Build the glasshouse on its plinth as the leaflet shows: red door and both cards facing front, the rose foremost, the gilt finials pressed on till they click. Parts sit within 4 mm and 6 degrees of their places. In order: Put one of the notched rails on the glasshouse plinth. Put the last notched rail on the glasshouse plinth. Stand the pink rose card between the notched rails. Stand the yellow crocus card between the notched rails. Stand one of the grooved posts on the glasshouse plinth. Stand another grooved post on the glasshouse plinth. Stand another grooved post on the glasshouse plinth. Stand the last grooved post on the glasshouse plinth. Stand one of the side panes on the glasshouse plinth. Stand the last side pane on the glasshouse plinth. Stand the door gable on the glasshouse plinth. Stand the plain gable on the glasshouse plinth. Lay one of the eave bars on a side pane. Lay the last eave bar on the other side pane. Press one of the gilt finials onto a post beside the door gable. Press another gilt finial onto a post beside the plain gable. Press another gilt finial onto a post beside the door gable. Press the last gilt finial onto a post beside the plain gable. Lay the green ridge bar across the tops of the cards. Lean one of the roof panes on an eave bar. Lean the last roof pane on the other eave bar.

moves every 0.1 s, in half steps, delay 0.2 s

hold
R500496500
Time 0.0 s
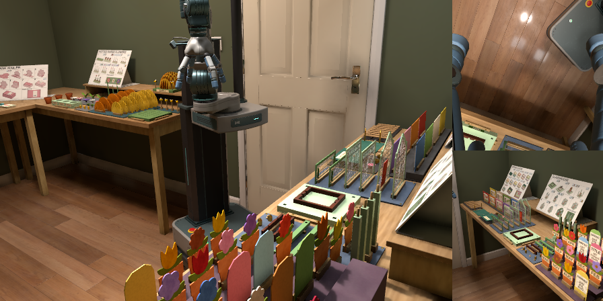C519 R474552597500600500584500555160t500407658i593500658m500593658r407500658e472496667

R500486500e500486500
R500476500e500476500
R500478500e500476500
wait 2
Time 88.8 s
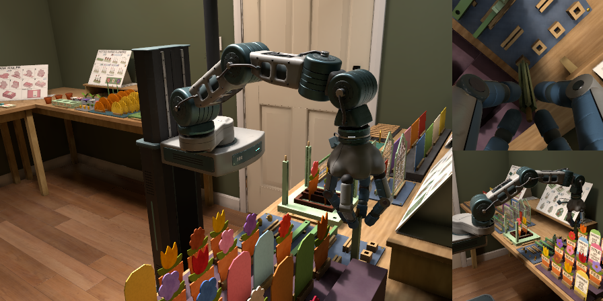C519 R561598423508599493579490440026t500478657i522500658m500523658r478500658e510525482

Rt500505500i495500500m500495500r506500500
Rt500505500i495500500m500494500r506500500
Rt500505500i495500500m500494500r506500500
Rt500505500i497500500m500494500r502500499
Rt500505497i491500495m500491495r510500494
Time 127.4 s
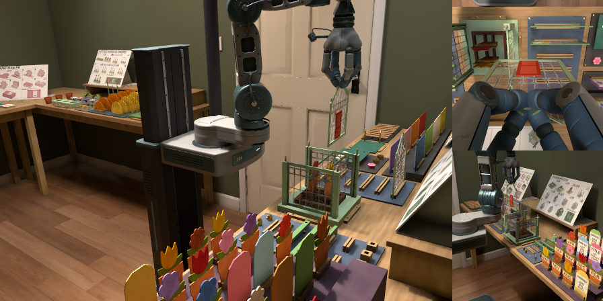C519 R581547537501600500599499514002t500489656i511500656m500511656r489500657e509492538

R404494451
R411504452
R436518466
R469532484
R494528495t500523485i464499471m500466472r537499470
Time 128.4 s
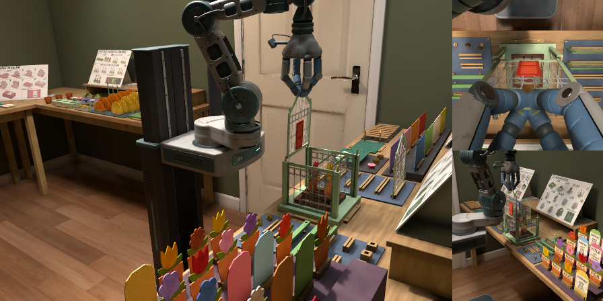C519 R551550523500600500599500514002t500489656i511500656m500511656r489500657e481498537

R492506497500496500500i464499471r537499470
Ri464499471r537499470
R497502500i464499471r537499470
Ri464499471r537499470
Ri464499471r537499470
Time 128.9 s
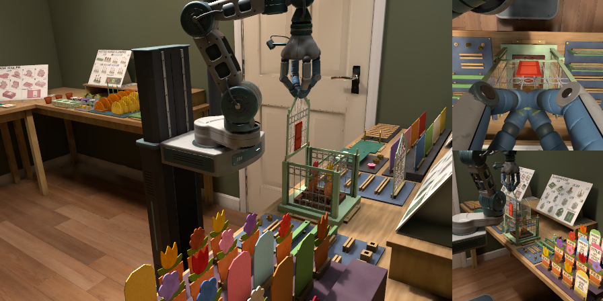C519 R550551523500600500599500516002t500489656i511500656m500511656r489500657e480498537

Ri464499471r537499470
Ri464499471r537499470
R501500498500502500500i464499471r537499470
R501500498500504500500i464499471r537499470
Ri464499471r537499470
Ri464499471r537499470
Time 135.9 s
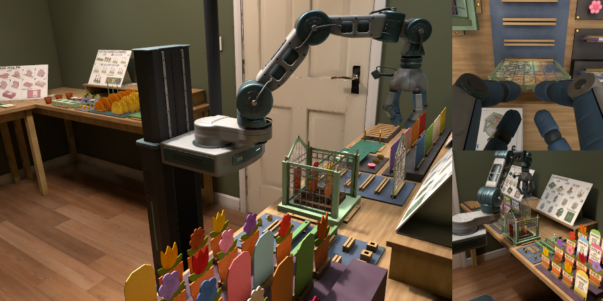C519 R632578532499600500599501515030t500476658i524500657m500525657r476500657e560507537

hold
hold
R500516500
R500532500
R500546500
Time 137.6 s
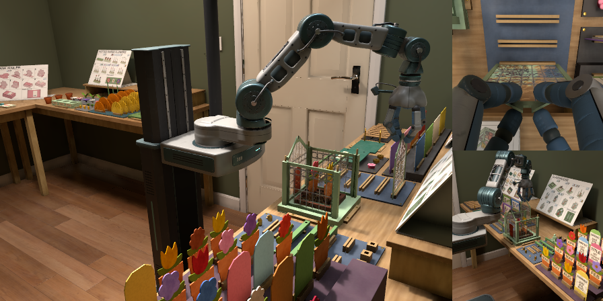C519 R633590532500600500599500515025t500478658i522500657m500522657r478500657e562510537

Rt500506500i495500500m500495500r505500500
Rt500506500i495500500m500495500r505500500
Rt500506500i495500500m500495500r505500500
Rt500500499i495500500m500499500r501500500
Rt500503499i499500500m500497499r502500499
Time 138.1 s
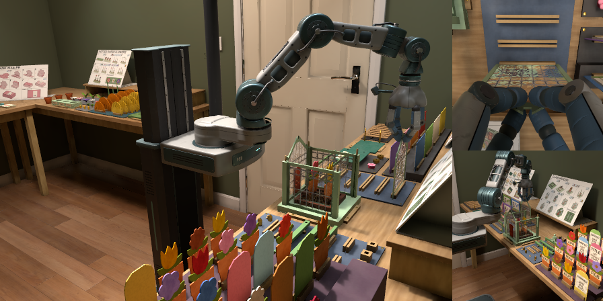C519 R633590532500600500599500515009t500487658i515500657m500515658r485500658e562510537

Rt500513493i485500491m500483490r517500490
Rt500523486i471500479m500469479r531500479
Rt500528480i463500470m500461469r539500470
Rt500527481m500463470r537500471
Rt500526482i465500472m500463471
Rr536500472
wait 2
R500482500
R498460499
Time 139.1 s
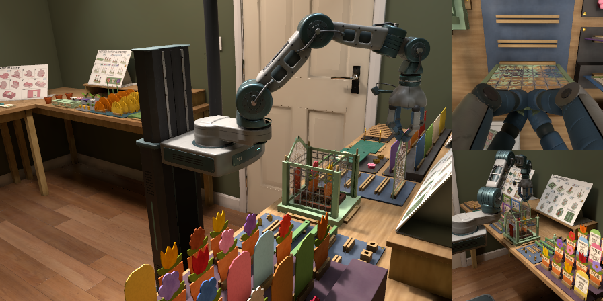C519 R633590532500600500599500514002t500490657i510500656m500511657r489500656e563510537

R497434498
R489418494
R471416482
R448422465
R433434453
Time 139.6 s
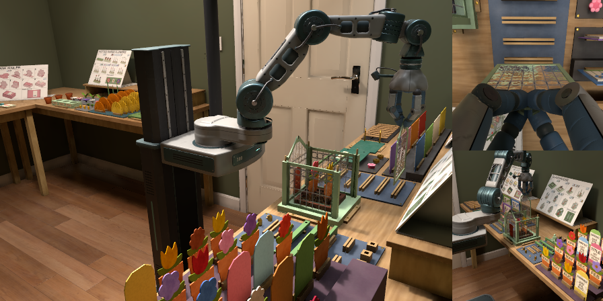C519 R631576531500600500599500515002t500490657i510500656m500511657r489500656e560507538

R425446450
R421456449
R419458448
R419460448
R419462448
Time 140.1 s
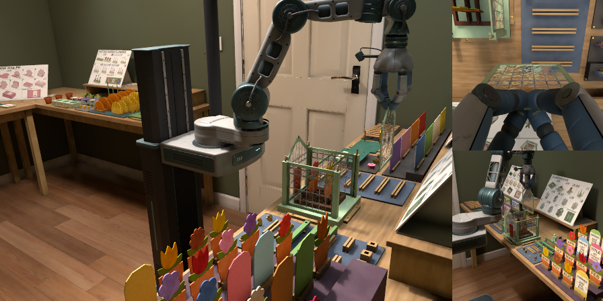C519 R613561519500600500599500515002t500490657i510500656m500511657r489500656e543499533

R417462447
R417462447
R422466447
R430474454
R452490468
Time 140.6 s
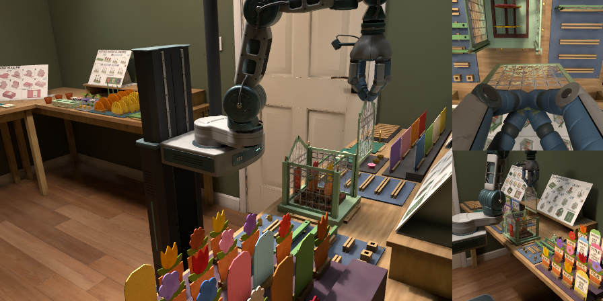C519 R591551506500600500599500515002t500490657i510500656m500511657r489500656e525494529

R473506482
R490510493
hold
hold
hold
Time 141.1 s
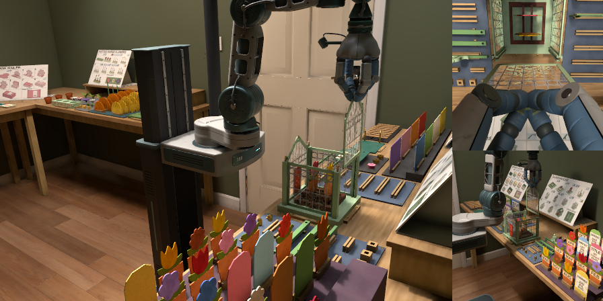C519 R582550500500600500599500515002t500490657i510500656m500511657r489500656e516493527

hold
R494502501500502500500
R489504504
R486504505500502500500
R488504506500502500500
Ri465499471m500464472r536499472
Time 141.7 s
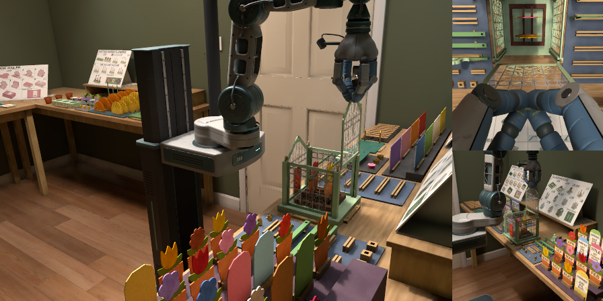C519 R581551500500600500599500514002t500490657i510500656m500511657r489500656e515493528

hold
R499500502
hold
hold
hold
R501510498500498500500
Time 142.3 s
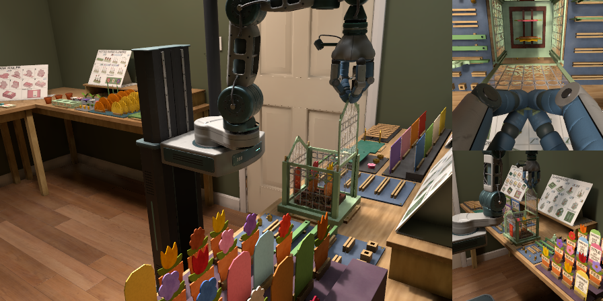C519 R579551501500600500599500513002t500490657i510500656m500511657r489500656e513492528

R502518497500496500500i465499471r536499472
R501514498i465499471r536499471
Ri465499471r536499471
Ri465499471r536499472
Ri465499471r536499472
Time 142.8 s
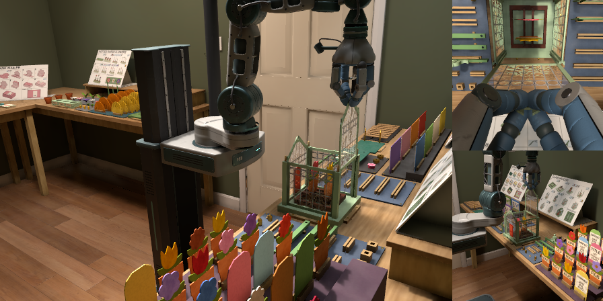C519 R580554501500600500599500515002t500490657i510500656m500511657r489500656e513492528

Ri465499471r536499472
R500508500i465499471r536499471
R500522500i465499471r536499471
R500538500500502500500i465499471r536498472
R499552502i465498471r536498472
R499562502i465498471r536498472e499500489
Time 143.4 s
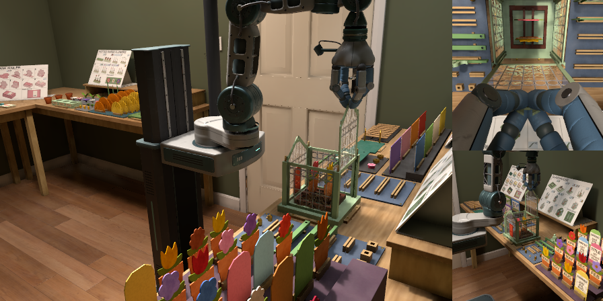C519 R580555501500600500599500515002t500490657i510500656m500511657r489500656e513492528

R500568500i465498471r536498471
R500570497i465498471r536498471
R501568498i465498471r536498472
R502566501i465498471r536498472
R500560500502500501500i465498471r536498471
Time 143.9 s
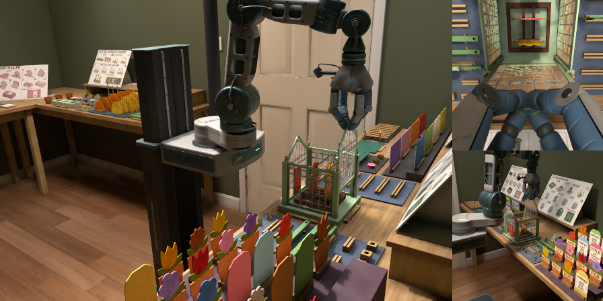C519 R580572501500600500599500514002t500490657i510500656m500511657r489500656e514493526

R500548500i465498471r536498471
R500534500i465498471r536498471
R500520500i465498471r536498471
Ri465498471m499464472r536498471
Ri465498471m499464472r536498472
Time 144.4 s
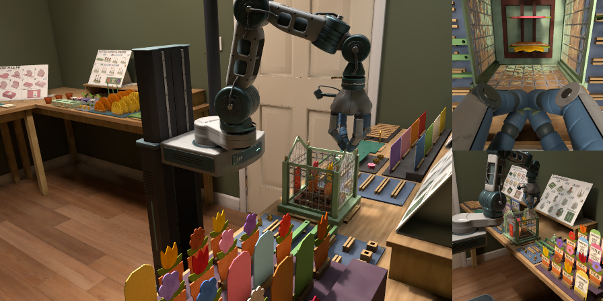C519 R580586501499600501599501514002t500490657i510500656m500511657r489500656e518493524

Ri465498471m499464472r536498472
R498500499i465498471m499464472r536498472
Rt500520488i472498480m499472481r528498481
Rt500507496i490499494m500490494r510499494
Rt500499500i501500500m500501500r499500500
Rt500497500i503500500m500503500r497500500
Rt500495500i505500500m500505500r495500500
Rt500486499i514500500m500514500r486500500
Rt500484499i516500500m500515500r485500500
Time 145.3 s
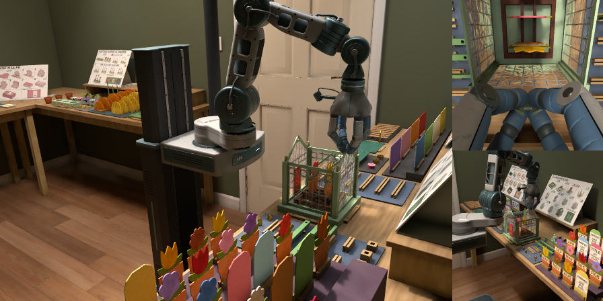C519 R580587501499600501599501514007t500488658i513500657m500514657r486500657e518494524

Rt500491500i509500500m500508500r492500500
Ri502500500m500502500r498500500
R502500501t500502500r502500500
Rt500501500m500499500
Rt500501500
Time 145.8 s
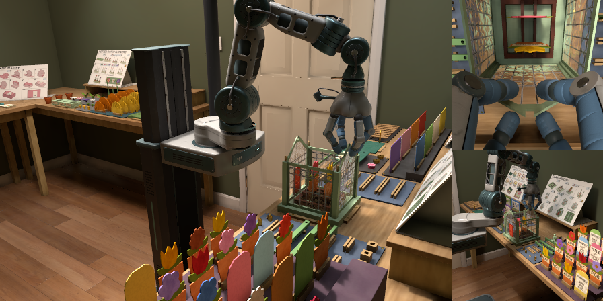C519 R580587500499600501599501514034t500473657i526500657m500527657r473500657e518494524

hold
hold
R500480500
R498458499500502500500
R490434493498510499500
R476432482498524499500
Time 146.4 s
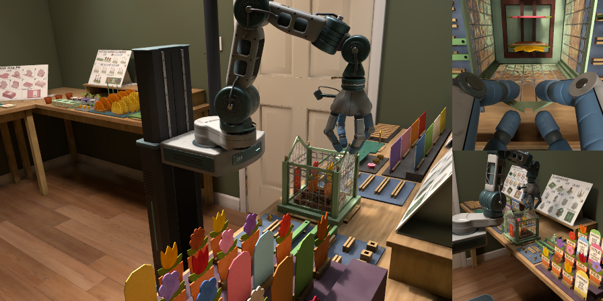C519 R580584500499600501599501514032t500475657i525500657m500526657r475500657e518493524

R454470462500548497500
R434520444502570497500
R426554438502578497500
R428566439500578497500
R430570444500574497500
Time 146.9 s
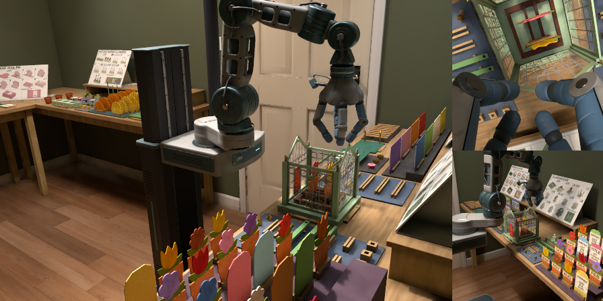C519 R569578492502600501597499475032t500475657i525500657m500526657r475500657e509492525

R431570445500574497500
R431570445500574497500
R433570446498572496500
R435572447498570496500
R438576450500566497500
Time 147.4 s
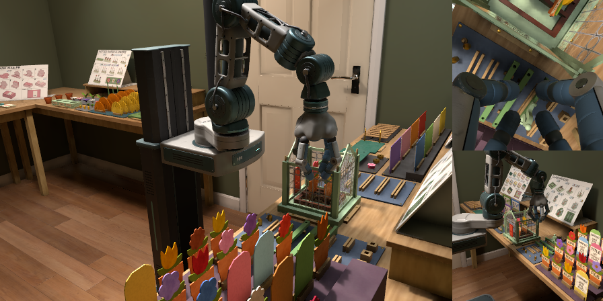C519 R553595479504600499564497423032t500475657i525500657m500526657r475500657e505492521

R449582458500554497500
R465584470498538499500
R481570485498520499500
R494552495
R500526500
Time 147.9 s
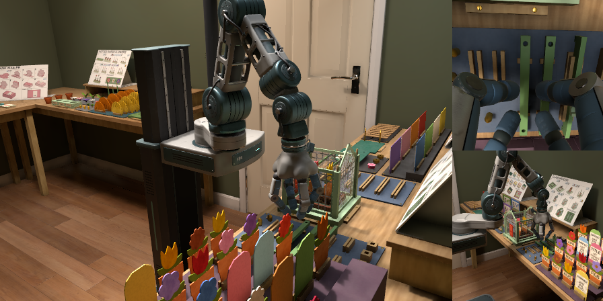C519 R538617467505600497515496401032t500475657i525500657m500526657r475500657e509495508

R502508501
R502500501
hold
hold
R500512500
R500526500
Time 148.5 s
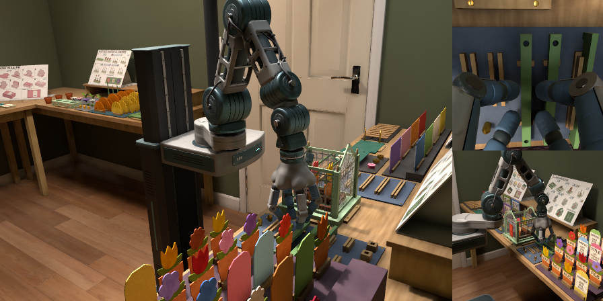C519 R538622466506600496514495401032t500475657i525500657m500526657r475500657e512498503

R500536500
R500538500
R500532500
R500524500
R500512500
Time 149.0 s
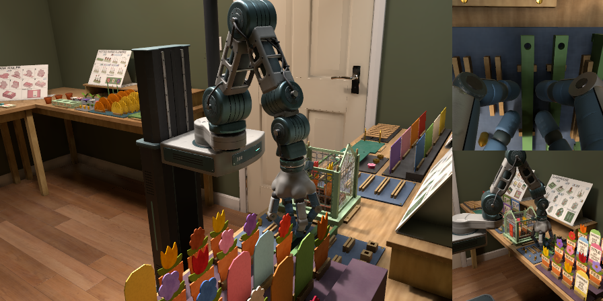C519 R538629467506600496514495401032t500475657i525500657m500526657r475500657e515501498

hold
hold
Rt500504500i496500500m500496500r504500500
hold
Rt500504500m500496500
Rt500504500i496500500m500496500r504500500
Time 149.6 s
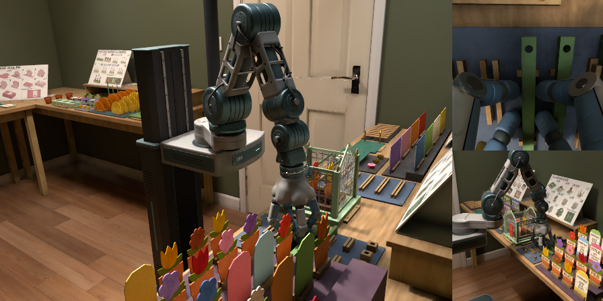C519 R538632466506600496514495401032t500475657i525500657m500526657r475500657e516502496

Rt500499500i501500500m500501500r504500500
Rt500509496i486500494m500486494r513500494
Rt500518489i472500483m500472483r527500483
Rt500526484i462500473m500462473r536500473
Rt500524485i465500475m500465475
Rt500523486i466500476m500466476r534500475
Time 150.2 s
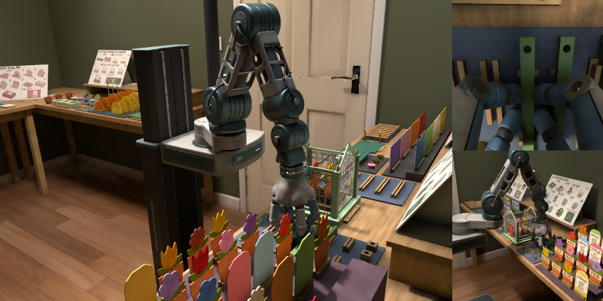C519 R538632467506600496514495401020t500481656i519500656m500519656r481500656e516502496

Rt500522487i467500477
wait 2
R500482500
R500458500
R499430502
R500412503
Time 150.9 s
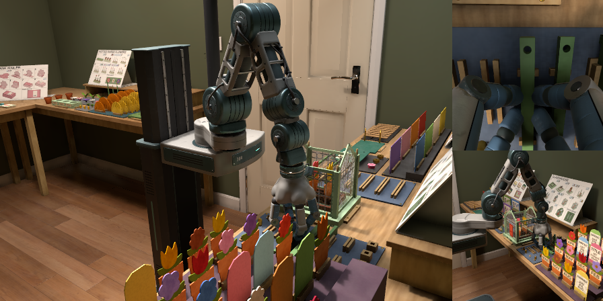C519 R538631466506600496514495401017t500482655i518500655m500518655r482500656e516502497

R502400504500498500500e446468570
R505396509500494500500e446476570
R513398523502482501500
R524406541500470503500
R535420560500458503500
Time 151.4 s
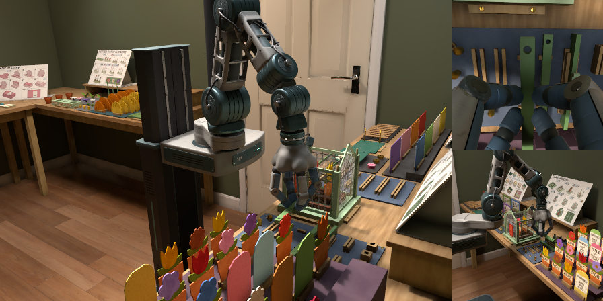C519 R538608467506600495516494401017t500482655i518500655m500518655r482500656e504494513

R541434575500448503500
R547450584502440504500
R550460589501436506500
R552466590499436504500
R550466592500436503500
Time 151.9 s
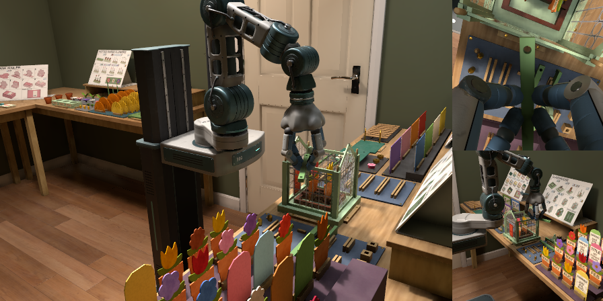C519 R546590481506600497547494412017t500482655i518500655m500518655r482500656e496492529

R549466591500434503500
R549468591500434503500
R550470592500436503500i467499477m500467477r535499475
R550472592502436504500
R552484593501434506500
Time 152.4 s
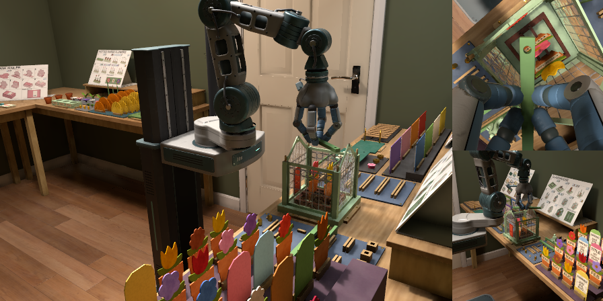C519 R560580507504600499591496458017t500482655i518500655m500518655r482500656e494493534

R550502589500438503500
R537538564500456500500
R517568533500476500500
R505568509500490500500
R502550501
